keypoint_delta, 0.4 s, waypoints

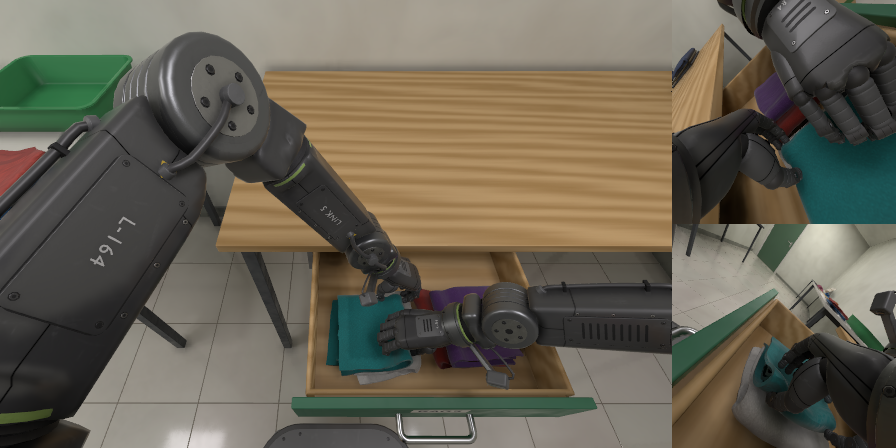R 115 577 161, -17 99 1, -98 -17 7, 34, tips 12 16 104, 17 63 105, 3 63 105, -10 63 102, -24 65 92. L 114 576 262, -14 99 -2, -99 -14 -7, 35, tips 13 -16 104, 17 -63 105, 3 -63 105, -10 -63 102, -23 -65 91. Base. Head 0 52. Camera 1318, 0 79 61, 100 0 0

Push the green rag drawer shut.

R508450501494500500503500501t500500500i500500500m500500500r500500500 L486431500514503501505499505t500500500i500500500m500500500r500500500l500500500 B500500500 E500500
